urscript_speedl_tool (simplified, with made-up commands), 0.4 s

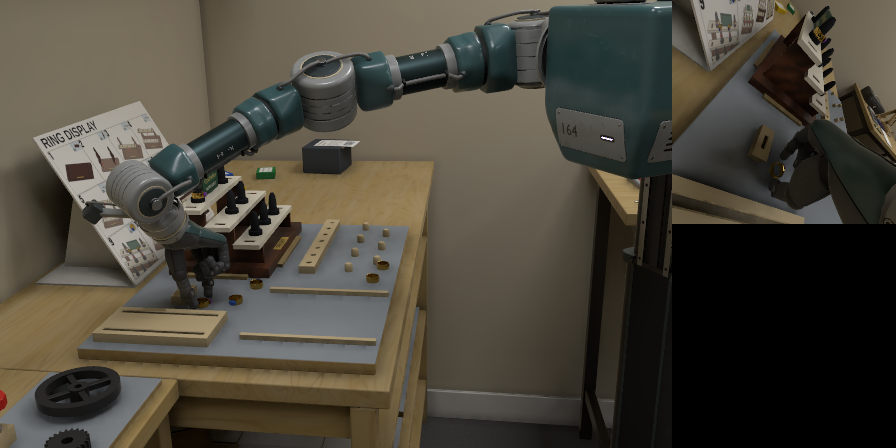R -228 442 1043, 14 99 -4, 32 0 95, 16, tips 15 25 124, 15 69 125, 6 43 74, -10 40 66, -22 39 59. Base. Camera 478, -1 30 95, 100 4 0

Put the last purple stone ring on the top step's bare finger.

speedl(in_tool([0.001, 0.000, 0.006, 0.00, 0.00, 0.00]), a=5)
rq_move(217)
set_thumb([0.000, 0.005, 0.000])
set_index([0.001, -0.006, 0.000])
set_middle([0.000, 0.000, 0.000])
set_ring([0.000, 0.000, 0.000])
set_little([0.000, 0.000, 0.000])
set_base([0.000, 0.000, 0.000])
